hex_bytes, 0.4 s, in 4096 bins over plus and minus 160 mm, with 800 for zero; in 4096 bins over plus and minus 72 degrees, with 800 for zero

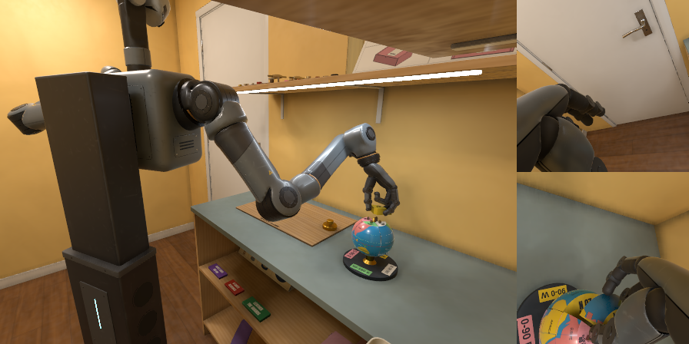R 351 310 740, -31 93 -21, 94 28 -17, 11, tips 16 37 123, 28 87 110, 6 44 74, -15 76 121. L -568 57 1254, 1 100 -1, -41 0 -91, 96, tips 17 13 122, 29 -106 123, 6 -107 125, -18 -107 121. Base. Camera 495, 0 25 97, 100 1 0

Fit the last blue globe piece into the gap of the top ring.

81181883780580580FFFF800800800800800800800800800800800800800800800800800800000800800800800800800800800800800800800800800800
